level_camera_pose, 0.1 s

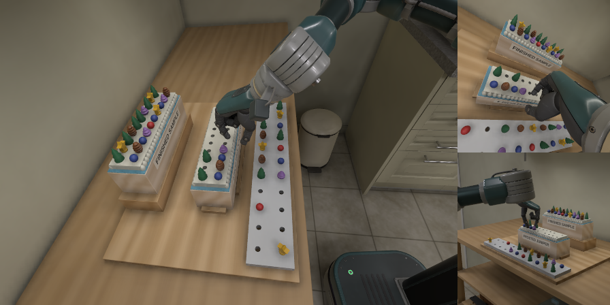R -21 369 369, -4 100 1, -89 -4 46, 14, tips 15 26 124, 15 68 125, 6 44 69, -10 41 61, -22 40 56. Camera 518, -7 75 66, 100 10 0
R495592342496600501411496546014t500500500i500500500m500500500r500500500l500500500

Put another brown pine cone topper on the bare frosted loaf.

R505598345498600501411497546015t500499500m500500502r500500503l501500502
